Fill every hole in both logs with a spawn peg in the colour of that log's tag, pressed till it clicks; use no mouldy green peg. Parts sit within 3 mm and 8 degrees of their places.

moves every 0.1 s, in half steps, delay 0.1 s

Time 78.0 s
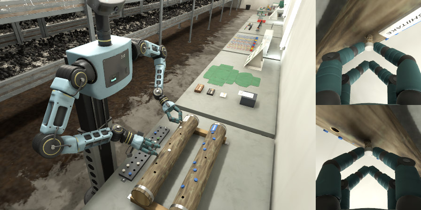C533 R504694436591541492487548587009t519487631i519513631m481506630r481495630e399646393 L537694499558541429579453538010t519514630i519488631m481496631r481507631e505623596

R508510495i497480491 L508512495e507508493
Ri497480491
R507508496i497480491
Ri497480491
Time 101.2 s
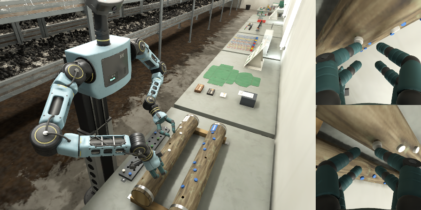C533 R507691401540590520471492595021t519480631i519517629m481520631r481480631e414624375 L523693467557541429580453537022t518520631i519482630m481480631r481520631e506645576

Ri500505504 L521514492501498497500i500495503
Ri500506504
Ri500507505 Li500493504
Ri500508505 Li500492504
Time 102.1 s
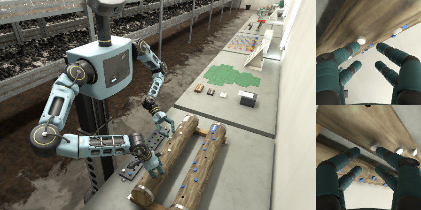C533 R505690403539590519471492595027t519479631i519523633m481520631r481480631e411622374 L521692467556546430582456537027t518520631i519477633m481480631r481520631e506645577

R391518563496498493500i500496497 L402516497519500538500i500505497
R396536560497498495500i500495497 L408530489521500541500
R403548556499498494500 L418540482521500541500
R406556554499500494500 L424548479521502541500
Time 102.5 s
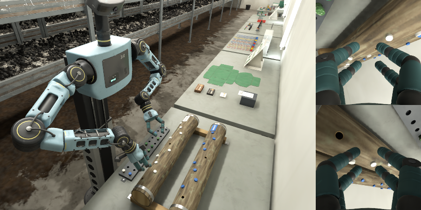C533 R489692412543589517471496596026t519479631i519522632m481520631r481480631e399617374 L505694467545563436589470533025t518520631i519479631m481480631r481520631e504648574

R407562555499500494500 L426552480521502541500
R411566553497500495500 L427558484521502541500
R416574550497500495500 L433566490524500542500
R433572539 L449566494519500535500
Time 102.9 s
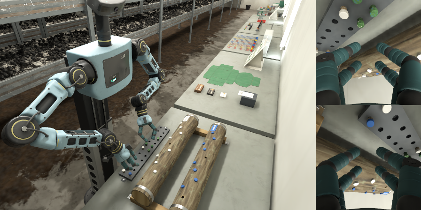C533 R474702420546587516471498596025t519479631i519521631m481520631r481480631e393615376 L492703464528579445595488530024t518520631i519480631m481480631r481520631e502654566

R461562524 L471558499
R483548511 L489546502
R496538505 L498536504
R499530503 L499530503
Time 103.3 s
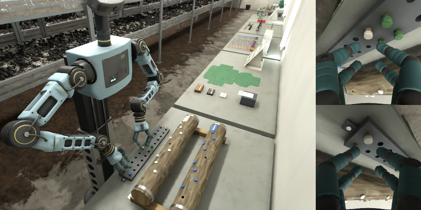C533 R465713425548587515471499596025t519479631i519521631m481520631r481480631e391620378 L485713463515587452595499530024t518520631i519480631m481480631r481520631e500656562

R499526503 L499526503
R498520501 L499520503
L499512503
hold
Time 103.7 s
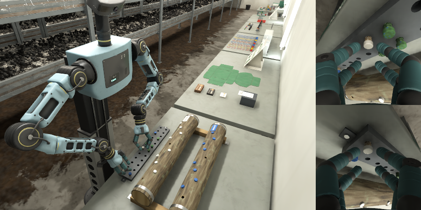C533 R465718425548587515471499596025t519479631i519521631m481520631r481480631e391624380 L485718463515587452596500530024t518520631i519480631m481480631r481520631e499657561

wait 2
R501500502
R501500502499498498500
R501500502
hold
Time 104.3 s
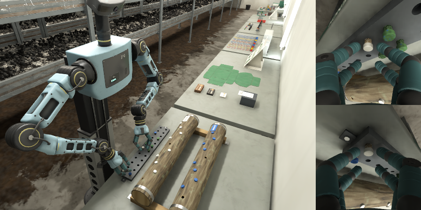C533 R465718425548587515471500596025t519479631i519521631m481520631r481480631e392624380 L485718463515587452596500530024t518520631i519480631m481480631r481520631e499657561

hold
Rt500506500i500495500m500495500r500505500 Lt500496500i500504500m500505500r500496500
hold
Rt500506500i500495500 Li500504500
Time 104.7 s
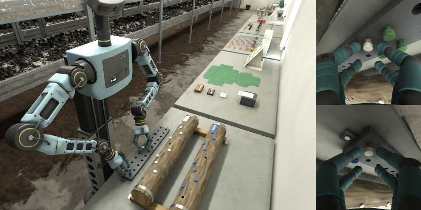C533 R465718425548587515470500595020t519482631i519519631m481518631r481482631e392624380 L485718463515587452596500530021t518518631i519481631m481482631r481518631e499657561

Rt500506500i500495500m500495500r500505500 Lt500496500i500504500m500505500r500496500
Rt500506500i500495500m500495500r500505500 Li500504500r500496500
Rt500501499i500501500m500495500r500505500 Lt500496500i500504500m500505500r500496500
Ri500500499m500495500r500505500 Lt500501500i500499500m500505500r500496500
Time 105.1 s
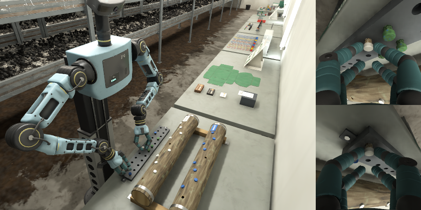C533 R465718425548587515470500595012t519487632i519516632m481512631r481488631e392624380 L485718463515587452596500530013t518515631i519485631m481487631r481514631e499657561

Rm500495500r500505500 Li500499500m500505500r500496500
Rm500495500r500505500 Lm500505500r500496500
Rm500495500r500505500 Lm500505500r500496500
Rt500503499i500495498m500497498r500503498 Lr500496500
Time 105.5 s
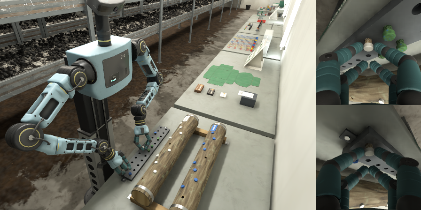C533 R465718425548587515470500595013t519487631i519517631m481507631r481493631e392624380 L485718463515587452596500530015t518516631i519484631m481493631r481509631e499657561

Rt500506498i500490497m500492496r500508496 Lr500496500
Rt500509496i500486495m500488493r500512493 Li500501500r500499500
Lt500496499i500507498m500507497r500495498
Rt500509497 Lt500496501i500505500m500502500r500496500
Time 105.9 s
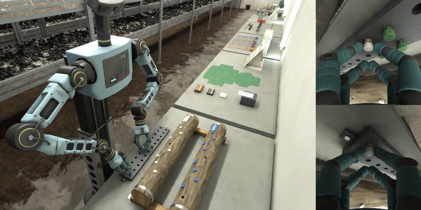C533 R465718425548587515470500595010t519488630i519515630m481506630r481494630e392624380 L485718463515587452596500530014t518516631i519485631m481494632r481508631e499657561

Rt500508497i500487495 Lt500501500i500501499m500502499r500499499
Lt500498499i500505498m500507497r500493497
Lt500494497i500511495m500513494r500488494
Lt500491496i500513495m500515492r500486493
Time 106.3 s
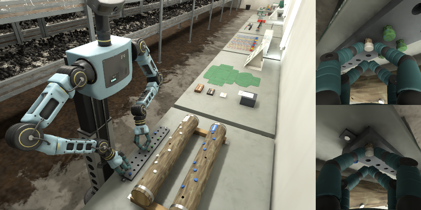C533 R465718425548586515470500595010t519488630i519515630m481506630r481494630e392624380 L485718463515587452596500530012t518515631i519487631m481495631r481507631e499657561

hold
R499496503 L498496501t500492497r500486493
R499488503 L498488501i500513495
R499472503 L498472501
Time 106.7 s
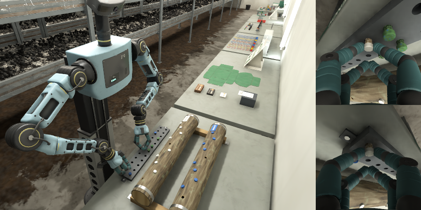C533 R465718425548586515470500595010t519488630i519515630m481506630r481494630e392624380 L485718463515587452596500530010t518513630i519487630m481496631r481507631e499657561

R498452501 L499452503
R504434495496500493500 L509432499498500497500
R512426485489502479500 L526420493495500492500
R523426472483502466500 L545416486492500486500
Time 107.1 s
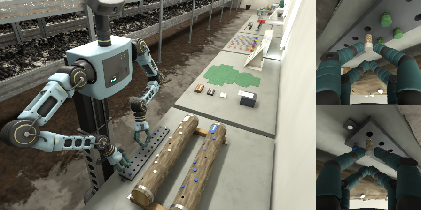C533 R466710425549586514470502595010t519488630i519515630m481506630r481494630e391620378 L486710463516586452596499530010t518514630i519487631m481496631r481507631e501656562

R528430462478500457500 L561418481491500482500
R532436452477500455500 L572424479490500480500
R536444447476500454500 L577430476490500480500
R541452444476500454500 L583438474490500480500
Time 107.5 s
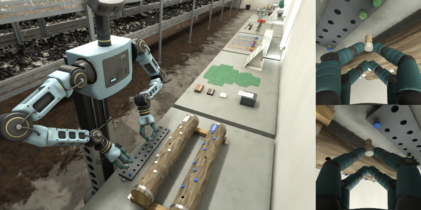C533 R471698417568573504473520594010t519488630i519515630m481506630r481494630e387612377 L497696459524582447595491530010t518514630i519487631m481496631r481507631e505653561

R544460442476500454500 L586448472490500480500
R546472445477500455500 L588460471490500480500
R547486450479500459500 L584478469489500483500
R541496463483500466500 L570490473492500486500
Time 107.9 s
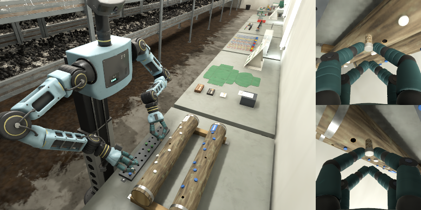C533 R479692407584554495481538590010t519488630i519515630m481506630r481494630e387610377 L511688454532576443594483530010t518514630i519487631m481496631r481507631e511650560

R529500475487500475500 L548498482494500490500
R519500488492500486500 L527500490
R508498497496500493500 L511500498
hold
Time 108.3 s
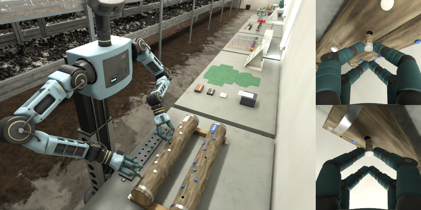C533 R484692402591541492486547587010t519488630i519515630m481506630r481494630e387615378 L520688451536572441593479531010t518514630i519487631m481496631r481507631e513649559

hold
R498500501
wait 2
R503502501 L498504501
R506504499 L500508500499500498500
R508506497 L502512499
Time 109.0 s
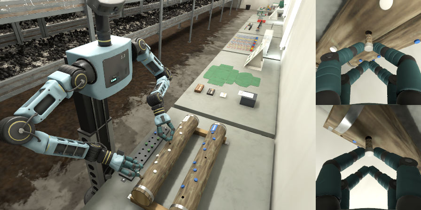C533 R484692402591541492487547587010t519488630i519515630m481506630r481494630e387616378 L520688450536572441593478531010t518514630i519487631m481496631r481507631e513649559

R508508497 L503512501
hold
hold
hold
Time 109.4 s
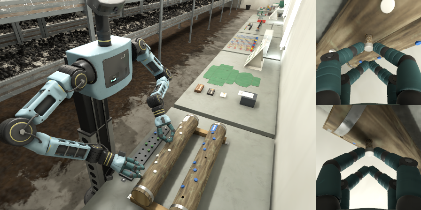C533 R486693401591541492487547587010t519488630i519515630m481506630r481494630e388618379 L520690450537571440593478531010t518514630i519487631m481496631r481507631e513649558

hold
R503502501t500510496i500484494m500486493r500514493 L500504500t500491497i500516493m500517491r500483491
R506506499i500483493m500485492r500515492 L502510499r500482491
R510510496 L503514498i500517493
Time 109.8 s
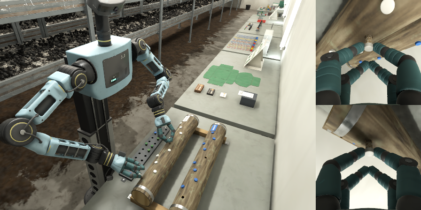C533 R486693401591541492487547587010t519488630i519515630m481506630r481494630e388618379 L520690450537571440593478531010t518514630i519487630m481496631r481507631e513649558

R510512496 L503516501t500490496i500516493m500518490
Rt500511495 L503514501
hold
R504502500
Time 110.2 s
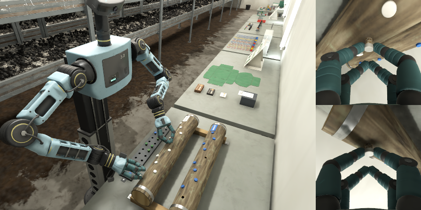C533 R487695401591541492487547587010t519488630i519514630m481505630r481495630e389620379 L521692450537571440592478531010t518514630i519488630m481496631r481506631e513649558

hold
hold
R500500500t500508497i500487495m500489494r500511494 Lt500493497i500512495m500514493r500487493
R498498501t500503499i500496498m500496498r500504498 L499498503t500497499i500504498m500505498r500495498
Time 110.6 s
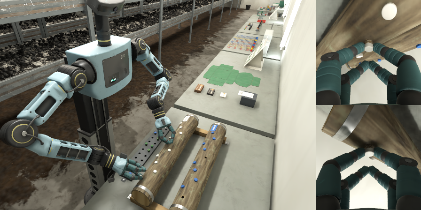C533 R487695401591541492487547587009t518489630i519515630m481506630r481495630e389620379 L521692450537571440592478531010t518514630i519488630m481496631r481506631e512650558

R493490504t500499500i500501500m500501500r500499500 L498488504t500501500i500499500m500499500r500501500
R488482507t500497500i500503500m500503500r500497500 L499478506t500503500i500497500m500497500r500503500
R485474502t500495500i500504500m500505500r500495500 L504470510t500505500i500496500m500495500r500505500
R485472498t500492500i500507500m500511500r500489500 L508470514t500507501i500493500m500486500r500511500
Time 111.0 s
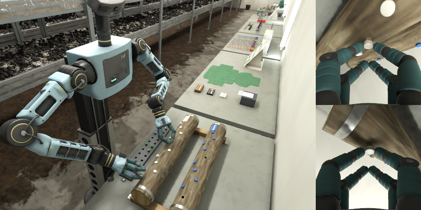C533 R487694401591541492487547587015t518486630i519518631m481508630r481492630e388619379 L521691450537571440593478531015t518516630i519484631m481493631r481509631e513649558

R493476488t500495501i500505500m500511501r500489501 L517478513t500503501r500510500
R501484483i500501500 L521490511i500497500
R507496481i500498500 L520502506r500504500
R510506486t500499500m500502500r500498500 L514514503
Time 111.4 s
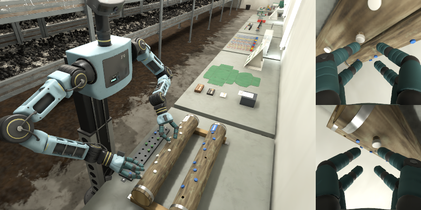C533 R485690399591541492487547587025t518480631i519522631m481518631r481482631e388614378 L524687452537571440593478531025t518520631i519479631m481481631r481519631e514647560

R512514493 L507520500
R515518493m500501500r500499500 L507526500
R520522490 L512532497i500501501
R522524486i500499501 L515536498
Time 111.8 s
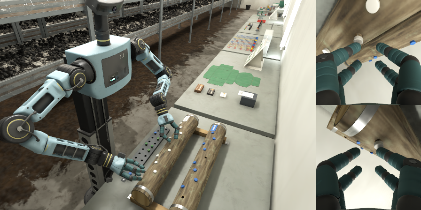C533 R486692398591541492487547587024t518479631i519520630m481520631r481480631e388615378 L524689452537571439593478531023t518520631i519481629m481480631r481520631e515647560

R521520489 L518536498i500498503
Ri500501502 Li500496503
hold
R518514487i500503503 Li500494504
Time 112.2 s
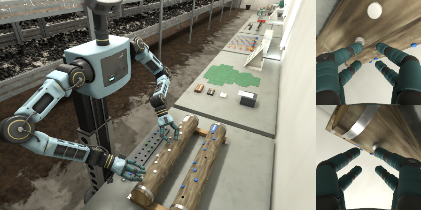C533 R487693398591541493486546588021t518479631i519517629m481520631r481480631e389617378 L524690452536571439593479531020t518520631i519483629m481480631r481520631e514647560

Ri500504503
Ri500505504 Li500493504
R505504497497500502500 L503508505504498500500i500492504
R482486513500500507500i500506504 L480484517506498501500i500491504
R465480531505502516500i500507504 L458476542506500506500i500491504
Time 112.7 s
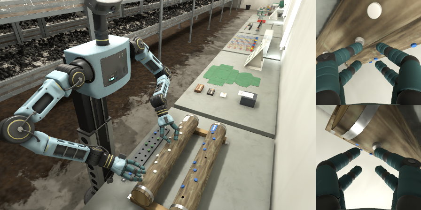C533 R487693398591541493486546588021t518479631i519517630m481520631r481480631e389617378 L524690452536571440593479531021t518520631i519483630m481480631r481520631e514647560

R455484549511502526500 L442482569506500510500i500494502
R453498560517500534500i500500499 L435500599507500512500i500502499
R460516565519500538500i500498498 L439522613509500515500i500504498
R471532563523498540500i500497498 L449538614509500518500i500504498
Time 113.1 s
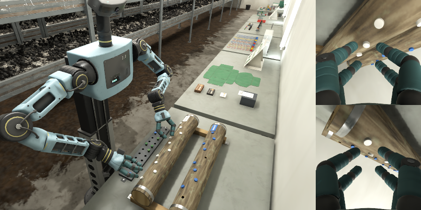C533 R482691403584554495481539590027t518479631i519523633m481520631r481480631e387610377 L518689461533575443594483531028t518520631i519476633m481480631r481520631e513645568

R483544555523498540500 L460550610510500520500
R488552550524498542500 L467558605509500518500
R490556549522500543500 L468564604511500517500
R486560546522500543500 L468570600511500517500
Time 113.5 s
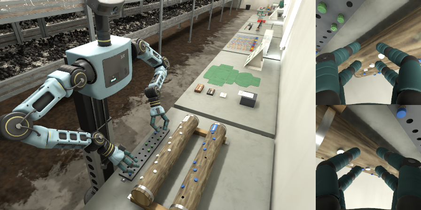C533 R477698413570571503474522594025t518479631i519520631m481520631r481480631e388613377 L510696480525581447595491530024t518520631i519479631m481480631r481520631e510637583

R483564541521500541500 L465578592512500519500
R486560530518498533500e535536499 L470576573508500516500
R492552517 L482564544
R494542506506500510500 L493548519
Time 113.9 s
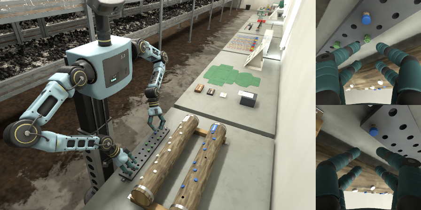C533 R475709420552585512471504596024t518479631i519520631m481520631r481480631e393620378 L504708495516586451595499530024t518520631i519479631m481480631r481520631e507631591

R497536502 L496538505
R496530500 L496530500
R497528502 L496528500
R498520501 L498520501
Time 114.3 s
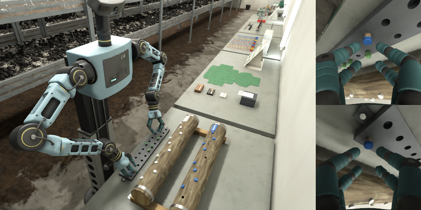C533 R474716421548586515471500596024t518479631i519520631m481520631r481480631e395624378 L503716497515586452595500530024t518520631i519479631m481480631r481520631e505632590

R498512501 L498512501
hold
hold
hold
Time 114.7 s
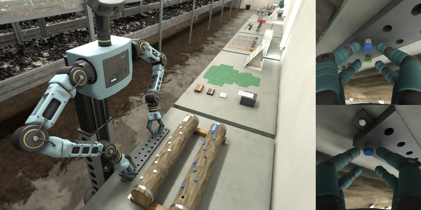C533 R474718420548586515471500596024t518479631i519520631m481520631r481480631e396626379 L503718497515587452595500530024t518520631i519479631m481480631r481520631e505634590

Rt500505500i500494500m500495500r500505500 Lt500495500i500506500m500506500r500495500
hold
Rt500505500i500494500r500505500 Lt500495500i500506500m500506500r500495500
Rt500505500i500494500m500495500r500505500 Lt500495500i500506500m500506500r500494500
Rt500505500i500494500m500495500r500505500 Lt500495500i500506500m500506500r500495500
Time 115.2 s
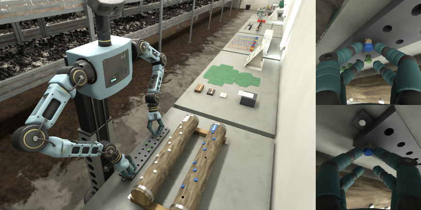C533 R474718420548586515471500596014t518484631i519515631m481516631r481484631e396626379 L503718497515587452595500530014t518515631i519485631m481485631r481516631e505634590

Rt500499500i500499500m500495500r500505500 Lt501500500i500501500m500506500r500495500
Rt500499500m500495500r500505500 Lm500506500r500494500
Rm500495500r500505500 Li500501499m500506500r500495500
Rm500495500r500505500 Lr500494500
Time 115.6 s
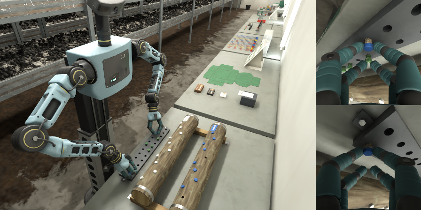C533 R474718420548586515471500596013t518484632i519514632m481510631r481490631e396626379 L503718497515587452595500530013t519515632i519485632m481492632r481510631e505634590

Rm500495500r500505500 Lt500496499i500507498m500504498r500496498
Rt500505498i500492497m500496498r500504498 Lt499492497i500512495m500509495r500492495
Rt500508497i500487495m500492495r500508495 Lt499489496i500517493m500514492r500487493
Rt500510496i500484493m500488493r500512493 Lm500513493
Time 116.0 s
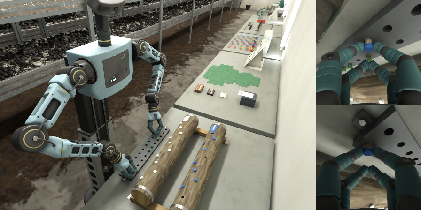C533 R474718420548586515471500596011t518485631i519513631m481507631r481494631e396626379 L503718497515587452595500530011t519514631i519487631m481495631r481507631e505634590

R498492501 L498492501r500488494
R498482501 L498482501
R498462501 L500462500
R502442499 L503440498
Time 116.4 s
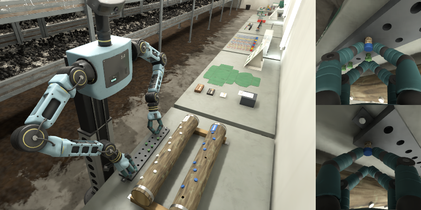C533 R474717421548586515471500596010t518486631i519512631m481506630r481494630e396625379 L503717497515587452595500530010t518513631i519487631m481495631r481507630e505633590

R514422492498500497500 L521416480501498502500
R531408481496500493500 L539400460501494502500
R540404470495500492500 L554396438502490503500
R550404462494498490500 L561400424502490503500e548510452
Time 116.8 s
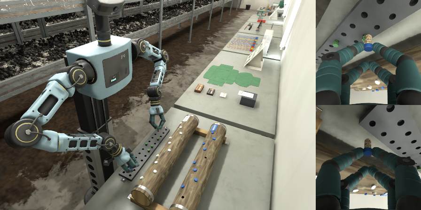C533 R477704419550586513471502596010t518486631i519512631m481506630r481494630e394619377 L507703493515587453595501532010t518513631i519487631m481495631r481507630e508629591

R553410456495498489500 L568408413502490503500e552520432
R558416450495500489500 L571418406502490503500
R563424447495500489500 L575428401502488503500
R568434443495500489500 L579438399501488502500
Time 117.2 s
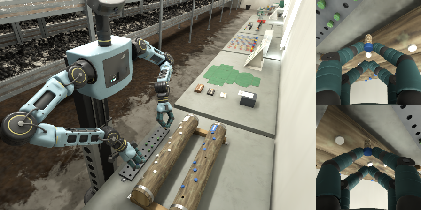C533 R486689411554583511471507595010t518486631i519512631m481506630r481494630e394611375 L519688479516588455593502538010t518513631i519487631m481495631r481507630e516632581

R575446439494500487500 L581450396501488502500
R580456436494500487500 L585460393501490502500
R585470433493500488500 L589470393501490502500
R587482432494500490500 L592482394501490502500
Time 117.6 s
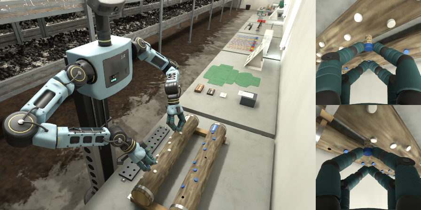C533 R499680400560580509471511595010t518486631i519512631m481506630r481494630e397611374 L533680461517589458590503544010t518513631i519487631m481495631r481507630e524636563

R588498434494500490500 L595494394501488502500t501491496i499515493
R589508435494502487500 L598504397501488502500i499515493
R590520437494502487500 L598514399501488502500i499515493
R587528439493502488500 L599524406501488502500i499515494
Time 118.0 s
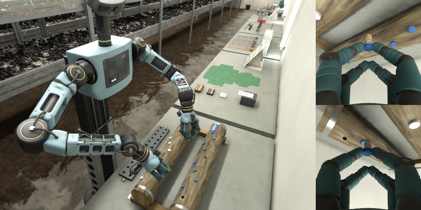C533 R515680388564576506472516595010t518486631i519512631m481506630r481494630e405617373 L549679442517590460587505549010t519513631i519487631m481495631r481507630e528636542

R581536445494500490500 L594536416500488500500i499515494
R571538456494500490500 L586542430502490499500i499515494
R554532469 L565536453501492497500i499515494
R532522483495502496500 L541526475i499515494
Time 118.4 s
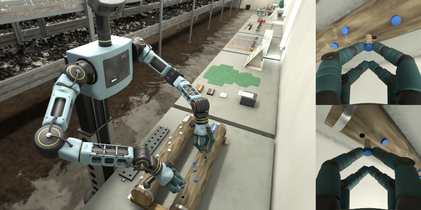C533 R529685379569572505473520594010t518486631i519512631m481506630r481494630e416624375 L565685428518591463584506554010t519513631i519487631m481495631r481507630e527632522

R515510493496502498500 L521514492i499515494
L508506502499498498500i499516494
R499500503 Li499516494
Li499516494
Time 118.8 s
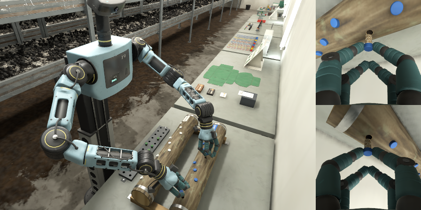C533 R532687377570572503473522594010t518486631i519512631m481506630r481494630e419626376 L569687425519591463583505555010t519513631i519487632m481495631r481507630e525630515

Li499516493
Li499516493
hold
hold
R499496506 L497498507
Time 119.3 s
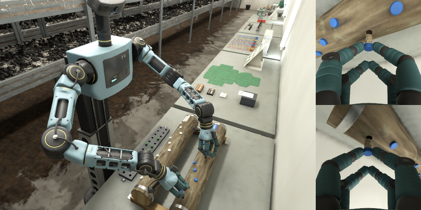C533 R532688377570572503474522594010t518486631i519512631m481506630r481494630e420626376 L569687425519591463583505556010t519513631i519487632m481495631r481507630e525630515

hold
L499498506
hold
hold
R500504504 L499504506
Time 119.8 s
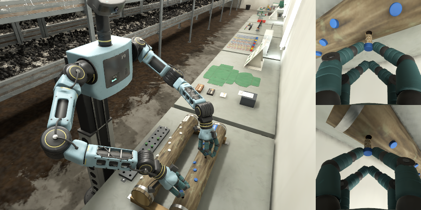C533 R532687377570572503474522594010t518486631i519512631m481506630r481494630e420626376 L569687425519591463583505556010t519513631i519487632m481495631r481507630e525630515

R501508506 L499508506
R503512505 L499512506
R502512503 L498512504
R501508502 L498510504
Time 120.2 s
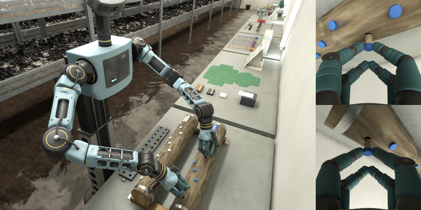C533 R532689377570572503474522594010t518486631i519512631m481506630r481494630e420627376 L569689426519591463583505556010t519513631i519487632m481495631r481507630e524630515

hold
hold
hold
hold
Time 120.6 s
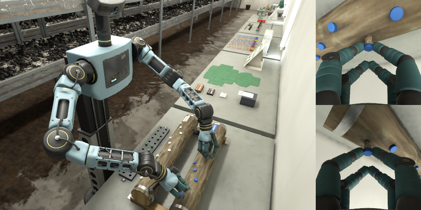C533 R532690377570572503474522594010t518486631i519512631m481506630r481494630e421627377 L569690426519591463583505556010t519513631i519487632m481495631r481507630e524631515

R501504502t500511496i500482492m500486493r500514493 L498504504t500489496i499519491m500515492r500485492
R504508502i500481491m500485492r500515492 L498508504i499520491
R504514502t500512495 L498514504i499520491m500516491
R504514502 L498516504i499520491r500485492
